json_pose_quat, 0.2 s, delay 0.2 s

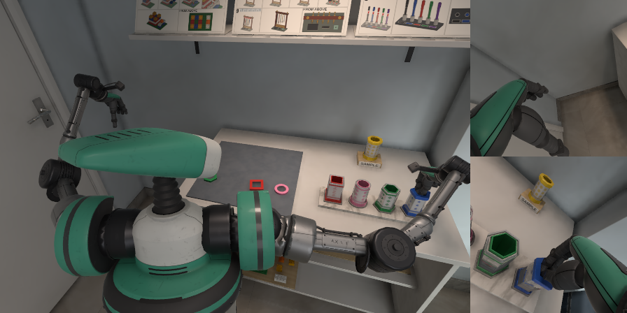R 332 -790 115, 3 -3 -100, 95 -31 3, 0, tips 15 45 124, 23 50 125, 5 48 122, -10 43 56, -22 42 51. L 667 332 286, 0 -1 -100, -100 0 0, 96, tips 15 12 123, 21 -106 124, 4 -106 125, -13 -107 122, -28 -104 102. Base. Camera -325 -173 784, 81 2 -59, -1 -100 -5
{"right": {"position": [0.332, -0.790, 0.115], "rotation": [0.021, 0.811, 0.585, 0.001], "gripper": 0.000, "thumb": [0.015, 0.045, 0.124], "index": [0.023, 0.050, 0.125], "middle": [0.005, 0.048, 0.122], "ring": [-0.010, 0.043, 0.056], "little": [-0.022, 0.042, 0.051]}, "left": {"position": [0.667, 0.332, 0.286], "rotation": [0.002, 0.706, -0.708, 0.002], "gripper": 0.096, "thumb": [0.015, 0.012, 0.123], "index": [0.021, -0.106, 0.124], "middle": [0.004, -0.106, 0.125], "ring": [-0.013, -0.107, 0.122], "little": [-0.028, -0.104, 0.102]}, "base": [0.000, 0.000, 0.000]}

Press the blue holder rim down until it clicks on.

{"right": {"position": [0.329, -0.793, 0.099], "rotation": [0.003, 0.812, 0.584, -0.006], "thumb": [0.016, 0.058, 0.119], "index": [0.022, 0.046, 0.123], "middle": [0.005, 0.047, 0.122], "ring": [-0.010, 0.042, 0.057]}, "left": {"position": [0.669, 0.328, 0.287], "rotation": [0.001, 0.706, -0.708, -0.001]}}
